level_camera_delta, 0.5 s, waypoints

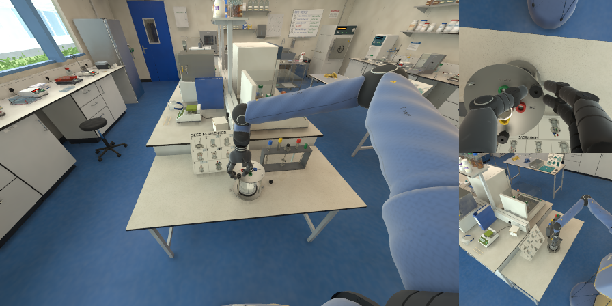R 53 640 574, 0 100 0, -99 0 -13, 29, tips 0 -27 177, 15 25 178, -15 25 178. Base. Camera 1645, 0 65 76, 100 0 0

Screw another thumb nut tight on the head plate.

R499499503500387500499t500500500i500500500m500500500 B500500500
